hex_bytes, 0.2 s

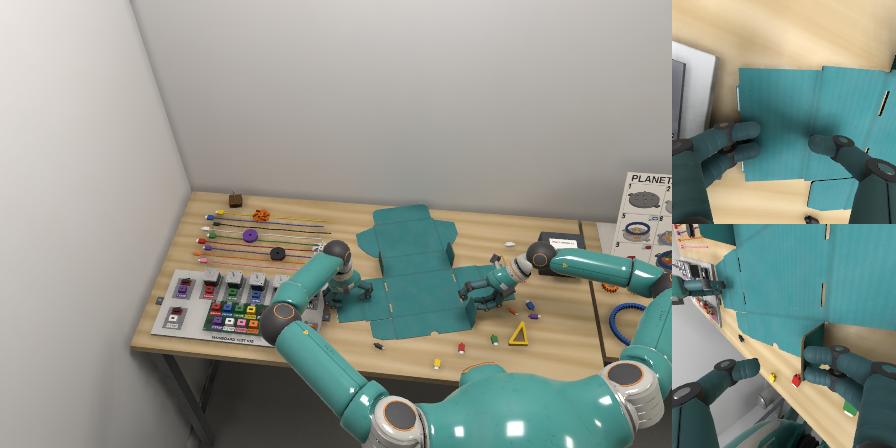R 316 1330 851, -68 72 -11, 72 69 10, 42, tips 0 -32 130, 12 27 130, -12 27 130. L -6 1399 906, 14 99 2, 98 -14 14, 46, tips 0 32 129, 12 -31 130, -12 -31 130. Base. Camera 1406, -3 76 65, 100 3 0

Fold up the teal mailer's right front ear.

8047D28719938008029C380080080080080D806800811804800800800800800800A25800800800800800800800800800800800800
